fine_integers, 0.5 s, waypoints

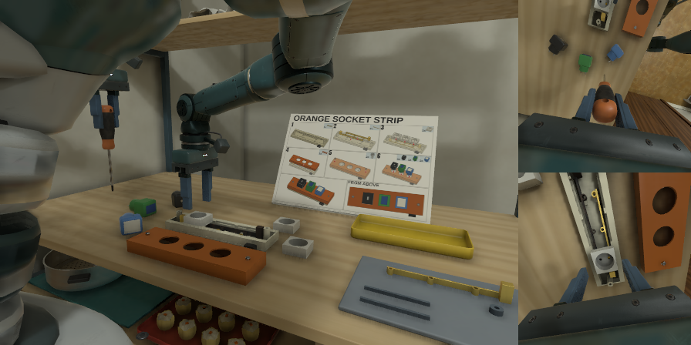R 498 68 72, 0 0 -100, -98 21 0, 62. L 478 281 245, 0 -2 -100, -99 15 0, 33. Base. Camera -140 -244 281, 95 25 -20, 25 -97 1
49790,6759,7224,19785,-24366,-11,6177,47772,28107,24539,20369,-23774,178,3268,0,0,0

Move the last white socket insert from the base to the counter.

49811,6802,3581,19802,-24384,-50,6176,47752,28092,24546,20369,-23774,174,0,-20,-13,-1
